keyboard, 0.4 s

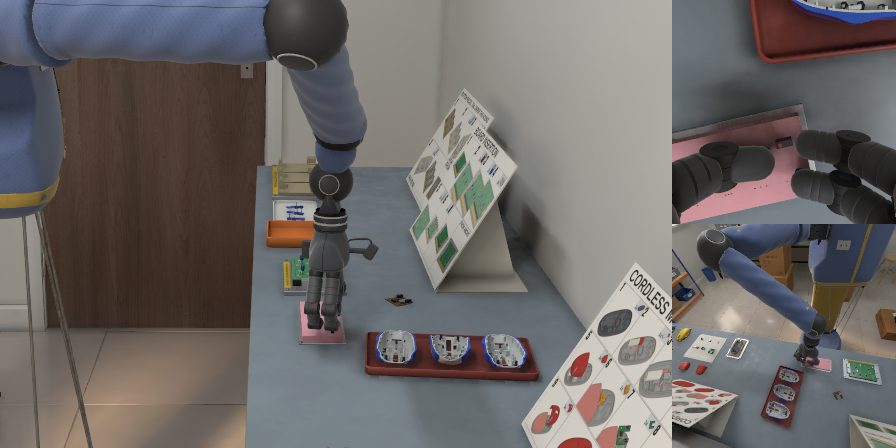R 5 745 1870, 0 100 -5, -22 -5 -97, 12, tips 0 -18 159, 15 17 160, -15 16 160. Base. Camera 1554, 1 29 96, 100 -2 0

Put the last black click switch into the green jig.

> f7 w1
